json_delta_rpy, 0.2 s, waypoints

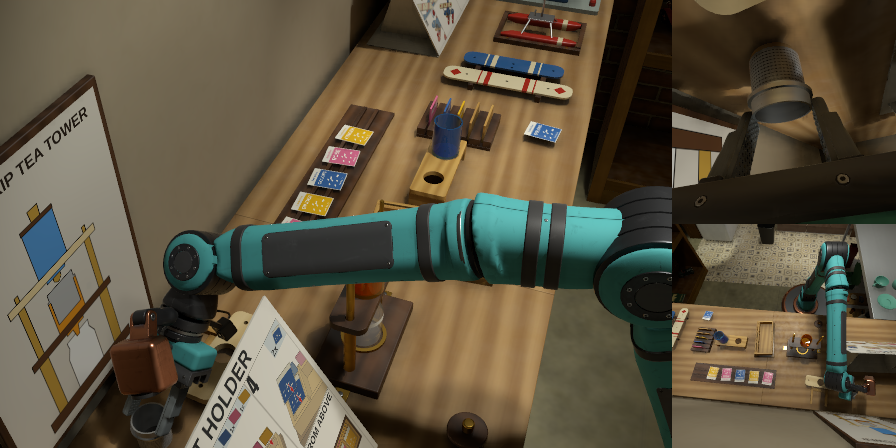R 497 711 63, -35 57 -75, -85 -52 1, 49. Base. Camera -120 723 918, 67 -32 -67, -43 -90 0

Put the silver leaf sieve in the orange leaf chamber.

{"arm": {"position": {"x": 1.0, "y": -1.3, "z": 15.2}, "grip": 0.36}, "base": {"forward": 0.0, "left": 0.1, "turn_left": 0.0}}
